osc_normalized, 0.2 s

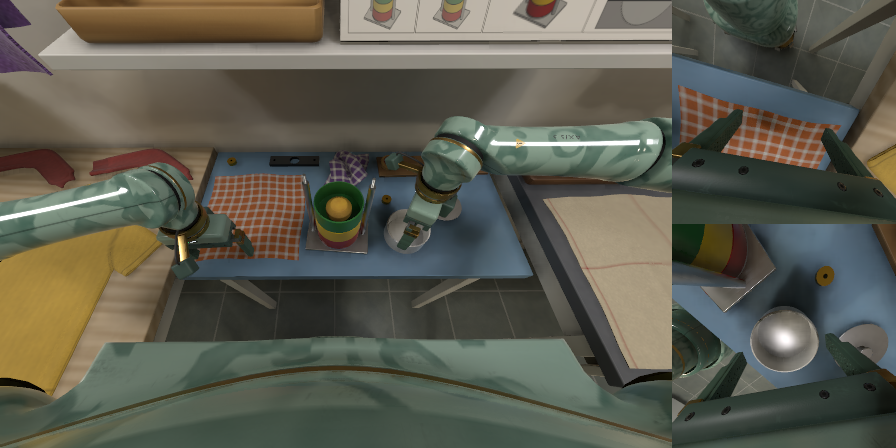R 401 -171 72, 1 0 -100, 89 -46 0, 110. L 345 249 46, -1 0 -100, -5 100 0, 110. Base. Camera 160 0 506, 48 0 -88, -1 -100 0

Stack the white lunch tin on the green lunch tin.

[-0.003, 0.000, -0.022, 0.000, 0.000, 0.000, -1.00, 0.000, 0.000, 0.000, 0.000, 0.000, 0.000, -1.00, 0.000, 0.000, 0.000]
